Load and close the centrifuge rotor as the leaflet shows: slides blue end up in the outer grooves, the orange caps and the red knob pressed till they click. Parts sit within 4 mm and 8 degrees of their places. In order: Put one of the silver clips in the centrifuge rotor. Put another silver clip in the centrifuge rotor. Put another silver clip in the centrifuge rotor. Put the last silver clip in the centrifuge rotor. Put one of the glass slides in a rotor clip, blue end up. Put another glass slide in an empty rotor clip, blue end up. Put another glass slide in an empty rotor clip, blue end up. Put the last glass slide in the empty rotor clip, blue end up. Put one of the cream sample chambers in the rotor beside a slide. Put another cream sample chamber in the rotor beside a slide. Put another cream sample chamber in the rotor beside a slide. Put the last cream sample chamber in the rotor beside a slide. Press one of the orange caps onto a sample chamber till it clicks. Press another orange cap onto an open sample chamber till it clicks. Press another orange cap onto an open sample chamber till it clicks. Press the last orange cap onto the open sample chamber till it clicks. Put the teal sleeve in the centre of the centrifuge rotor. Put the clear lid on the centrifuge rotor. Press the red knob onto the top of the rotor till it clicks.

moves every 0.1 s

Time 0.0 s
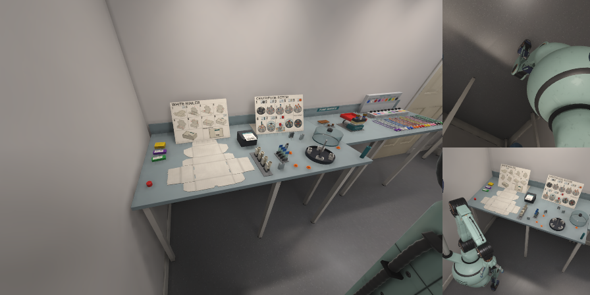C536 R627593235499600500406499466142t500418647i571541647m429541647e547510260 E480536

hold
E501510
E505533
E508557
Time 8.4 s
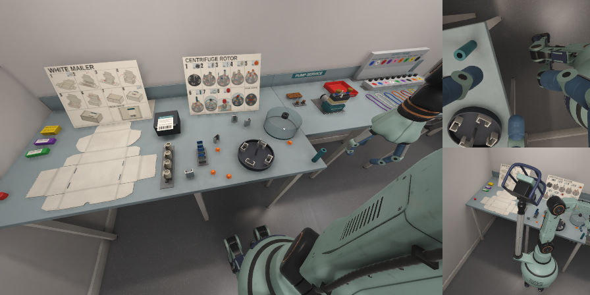C553 R607593322501600499453499412058t500458647i530517647m470517647e546505264 E483553

R469507559501484501500t500505500
R467507558502484501500t500511497i484491494m516491494
R465507556502483501500t500505500i499500500m501500500
R463508554501483501500t500513497i487493495m513493495
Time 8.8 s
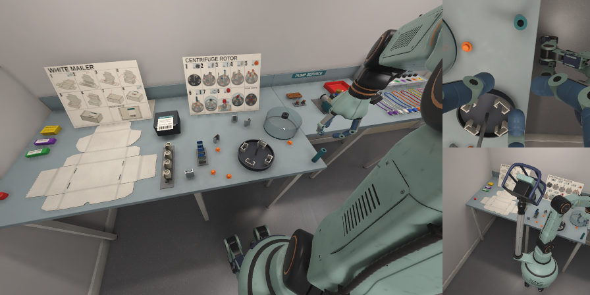C553 R594595343500600499473499404038t500468645i521512644m479512644e551507273 E483553

R461509553501484501500t500499501i507504502m493504502
R460510551501484500500
R458510550501483500500
R456511547501484501500
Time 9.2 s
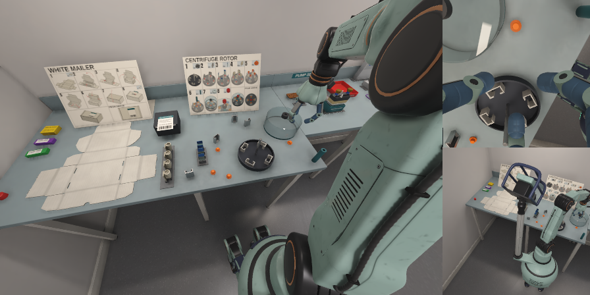C553 R575600368501600499501499400048t500467646i527516646m473516646e552511287 E483553

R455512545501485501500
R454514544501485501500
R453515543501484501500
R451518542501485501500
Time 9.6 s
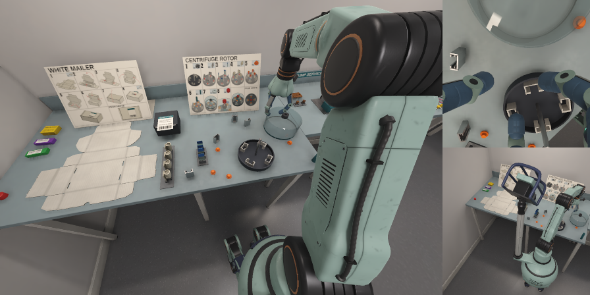C553 R557605384500600499521499402049t500467646i528516646m472516646e549520301 E483553

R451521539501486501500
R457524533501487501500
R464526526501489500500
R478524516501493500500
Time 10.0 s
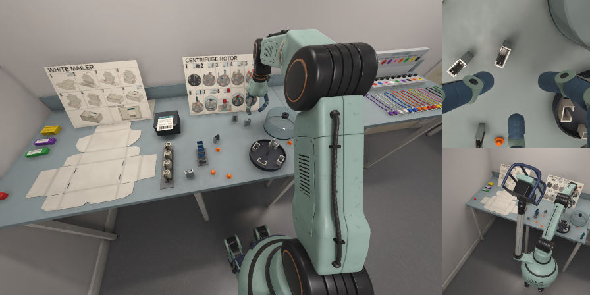C553 R537616399501600499540499409049t500467646i528516646m472516646e543531315 E483553

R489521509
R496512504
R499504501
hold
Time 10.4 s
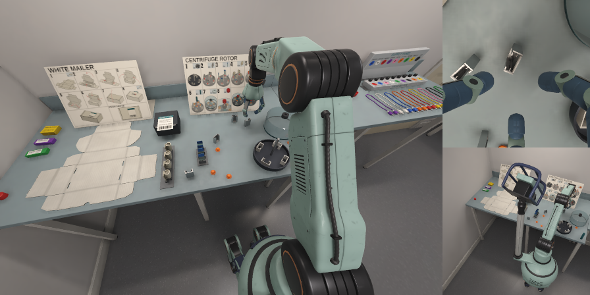C553 R535620401500600500541500409049t500467646i528516646m472516646e541535318 E483553

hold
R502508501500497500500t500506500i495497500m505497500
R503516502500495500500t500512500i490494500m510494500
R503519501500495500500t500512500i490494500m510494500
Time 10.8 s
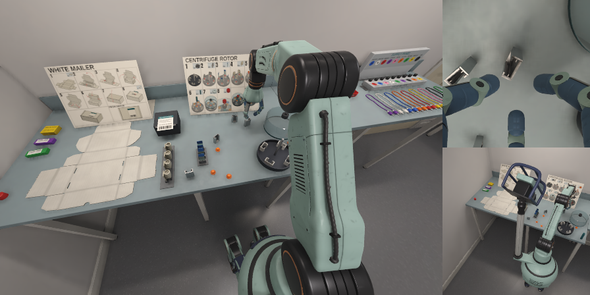C553 R536625401500600500546500411034t500476647i522513647m478513647e542536319 E483553

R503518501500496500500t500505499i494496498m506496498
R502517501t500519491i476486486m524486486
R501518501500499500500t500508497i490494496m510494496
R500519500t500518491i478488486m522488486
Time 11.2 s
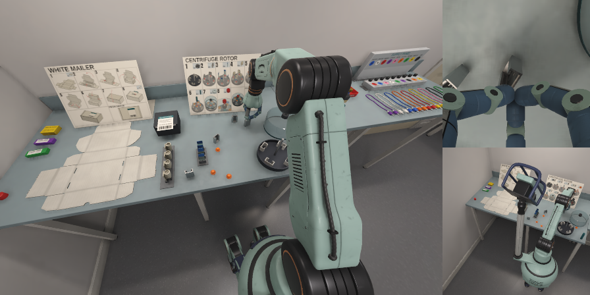C553 R536633402500600500549500413001t500490642i507503640m493503640e542538321 E483553

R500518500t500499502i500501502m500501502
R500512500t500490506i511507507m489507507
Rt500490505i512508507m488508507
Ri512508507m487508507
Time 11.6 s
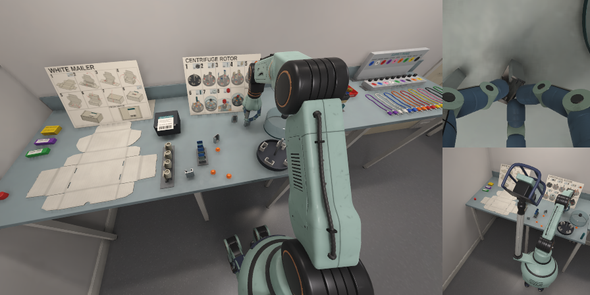C553 R536635402500600501549501413009t500482646i508505641m492505641e542539322 E483553

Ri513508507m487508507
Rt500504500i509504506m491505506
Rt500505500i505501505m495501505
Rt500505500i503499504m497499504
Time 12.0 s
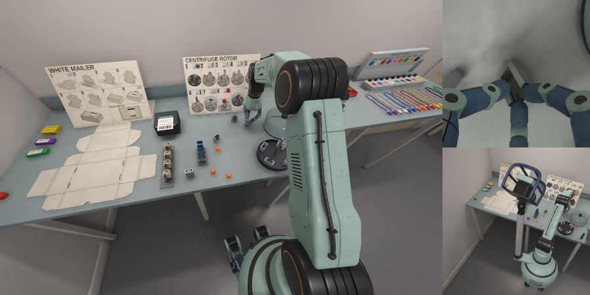C553 R537635402500600500549500413014t500484647i511510644m489510644e542539322 E483553

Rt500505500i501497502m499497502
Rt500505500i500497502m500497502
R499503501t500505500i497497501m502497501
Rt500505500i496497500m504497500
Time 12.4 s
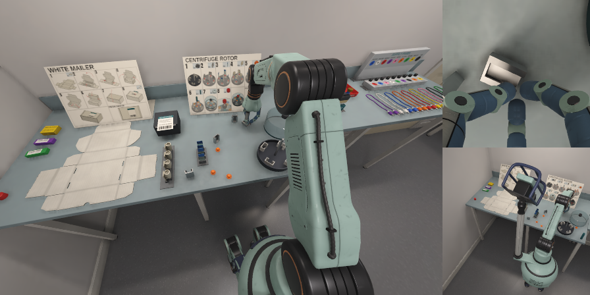C553 R536637402500600500549500413006t500491647i510506647m490507647e542540322 E483553

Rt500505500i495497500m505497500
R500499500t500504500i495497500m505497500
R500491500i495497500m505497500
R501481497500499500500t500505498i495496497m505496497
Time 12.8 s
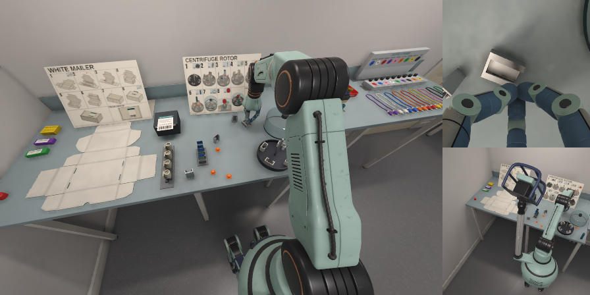C553 R536634401500600500549500413000t500493648i507505648m493505648e542539321 E483553

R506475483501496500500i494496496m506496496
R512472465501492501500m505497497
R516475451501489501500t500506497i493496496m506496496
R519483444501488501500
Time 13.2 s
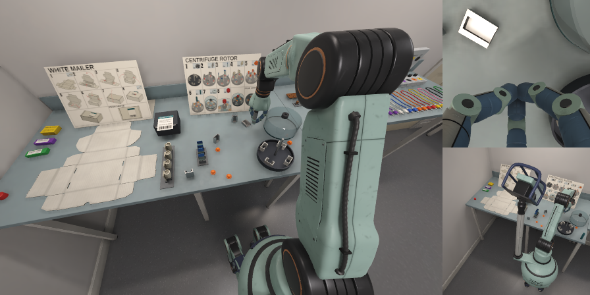C553 R542623385499600502559502420000t500494647i507504648m493504647e544525308 E483553

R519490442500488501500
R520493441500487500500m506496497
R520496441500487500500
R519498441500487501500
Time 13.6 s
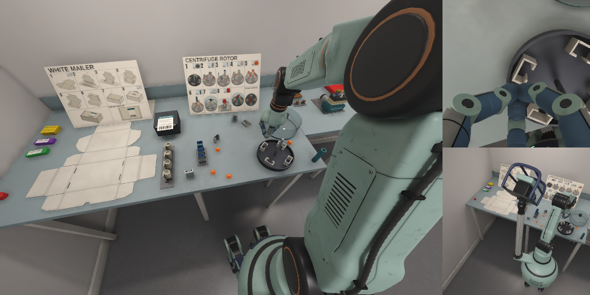C553 R550621359497600503574504433000t500494647i507505648m493505647e546512288 E483553

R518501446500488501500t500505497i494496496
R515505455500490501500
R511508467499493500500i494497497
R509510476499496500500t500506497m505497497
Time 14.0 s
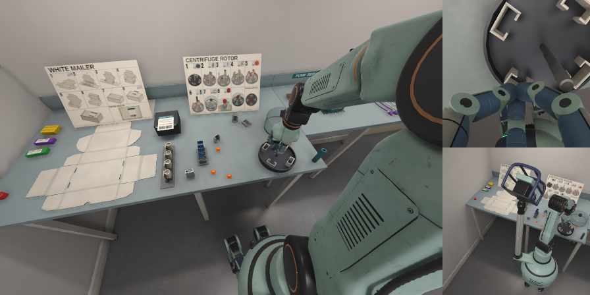C553 R556623342496600503582505443000t500493647i507503647m494504647e547507273 E483553

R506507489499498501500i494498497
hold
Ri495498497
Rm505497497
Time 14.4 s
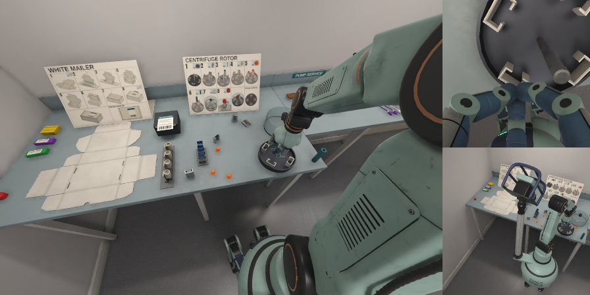C553 R557624340495600503583505444000t500493647i507504647m494504647e547506272 E483553

R500499500
R500488500t500501498i498500498m502499498
R499473501500499500500t500492499i505504499m495503499
R497455502500497500500t500486500i511507500m489506500
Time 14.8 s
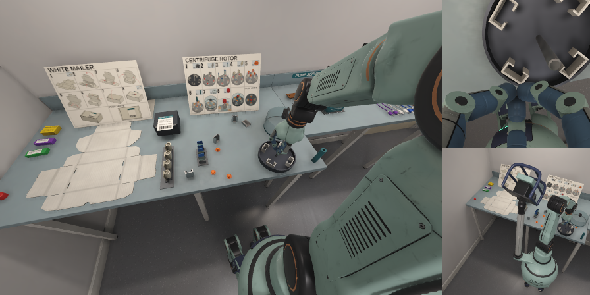C553 R556616340495600503583505445005t500489646i509506646m491506646e546506269 E483553

R494443504500495500500t500486500i511507500m489506500
R490436508500492500500t500492500
R487436512500488500500i503502500
R483438517499483499500
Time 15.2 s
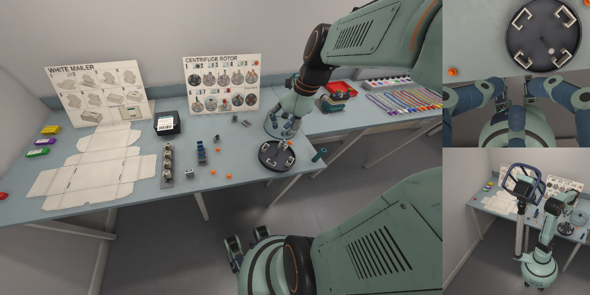C553 R552589345495600503591505458027t500478646i518511646m482511647e545504260 E483553

R479441522499479499500
R475446528499475500500t500501500i500499500m500499500
R473453532500471500500
R471461538500467499500
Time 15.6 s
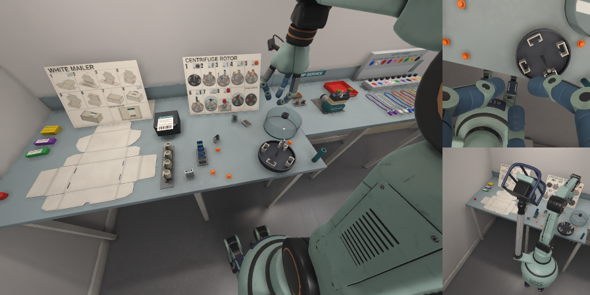C553 R541566357496600501600504496026t500479646i518511646m482510647e545505268 E483553

R469468543500463499500
R470480548500461499500
R472490551500459500500
R474503553500459500500
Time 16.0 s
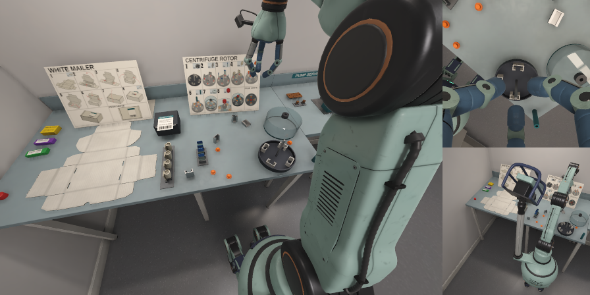C553 R529558378498600498585502553026t500479646i518510646m482510647e542514292 E483553

R477514553501459500500
R481526551501461500500
R484536549501464499500
R488547544502469500500
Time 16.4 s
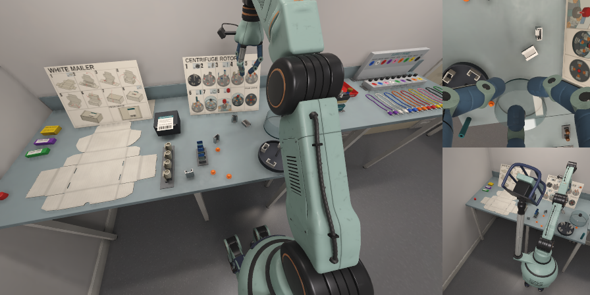C553 R521570399500600499544501590026t500479646i518510646m482510647e536537318 E483553

R491555538501474500500
R494560530501480500500
R495565524501485500500
R498565515501491500500
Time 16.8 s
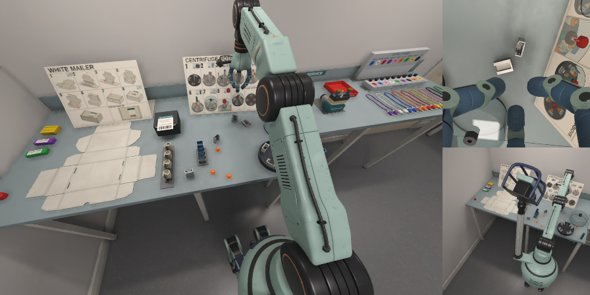C553 R518596411500600499518501598026t500479646i518510646m482510647e534550327 E483553

R499566508501495500500
R500562504
R500556501
R500544500
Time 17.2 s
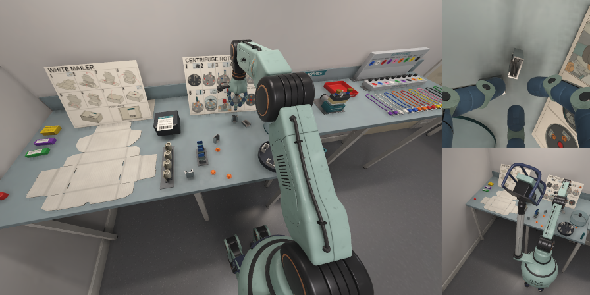C553 R518622412500600499515501599026t500479646i518510646m482510647e534549327 E483553

R500531500
R500517500
R500505500
hold
hold
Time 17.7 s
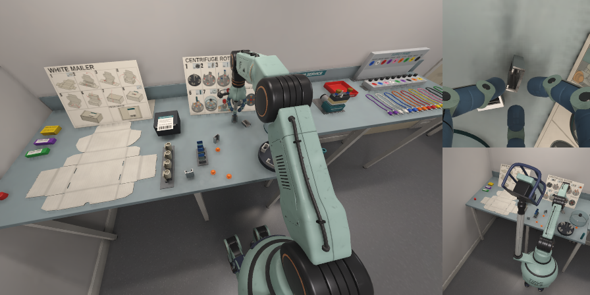C553 R518628412500600500515500599026t500479646i518510646m482510647e534551328 E483553

R499504503500489500500
R499508506500480500500
R499510505500484500500
R499510502500492500500
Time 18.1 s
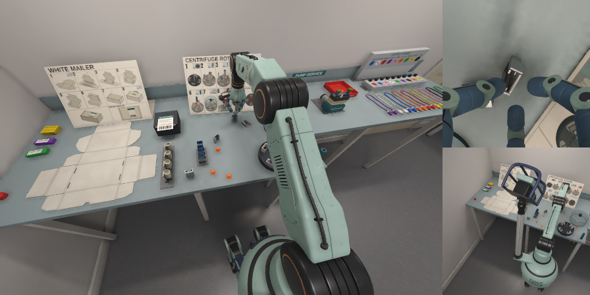C553 R518631414500600500495500600026t500479646i518510646m482510647e534554330 E483553

R499514500500496500500
R500517500
R500512500
hold
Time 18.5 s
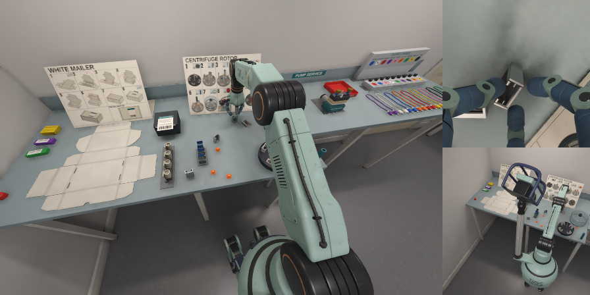C553 R518637414500600499492501600026t500479646i518510646m482510647e533556331 E483553

R500500500
hold
Rt500504500i496498500m504498500
hold
Rt500504500i496498500m504498500
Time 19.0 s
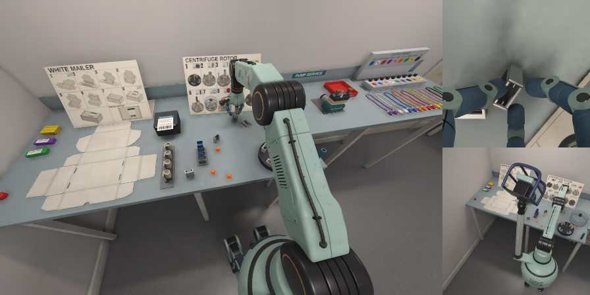C553 R518637414500600500492500600020t500482646i516509647m484509647e533556331 E483553

Rt500504500i496498500m505498500
Rt500504500i496498500m504498500
Rt500504500i496497500m505497500
Rt500504500i496497500m505497500
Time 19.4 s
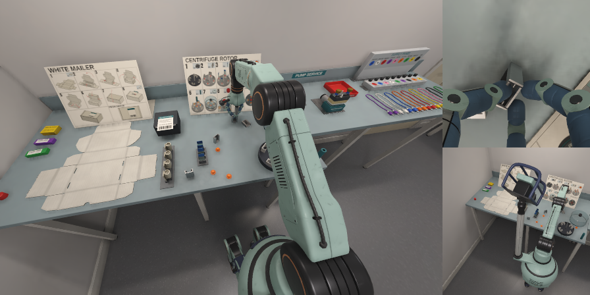C553 R518637414500600500492500600010t500487646i511507647m489506647e533556331 E483553

Rt500504500i496497500m505497500
Rt500499500i495497500m505497500
Rt500499500i495497500m500499500
Rt500502499i498499499m502498499
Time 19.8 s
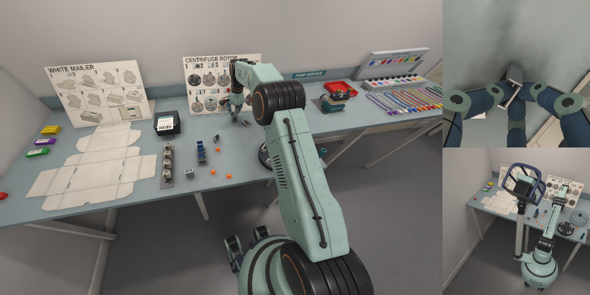C553 R518637414500600500492500600004t500487647i507504648m493504648e533556331 E483553

Rt500508497i495497496m507495495
Rt500512495i490494493m512493492
Rt500512494i488492491m514491490
R500498500m513491491
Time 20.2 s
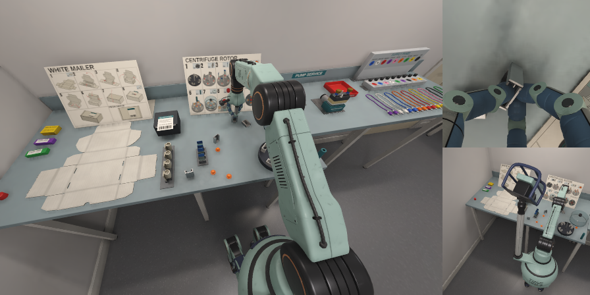C553 R518637414500600500492500600001t500490646i506504646m494504646e533556331 E483553

R501489499i487492491
R504480497500502500500
R517477486500507500500i488492492m513491491
R531477473499512500500
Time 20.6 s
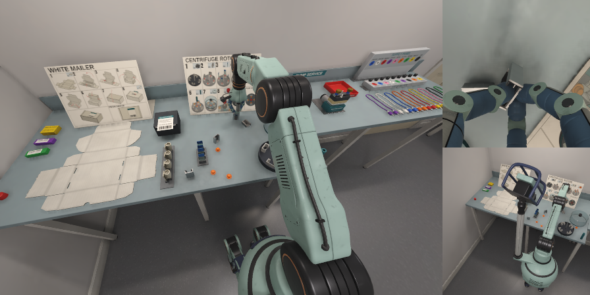C553 R521630411500600500497500600000t500490646i506504646m494504646e535549327 E483553

R540481465499514500500
R544487462498516500500
R545492461498517500500
R546494461498517500500
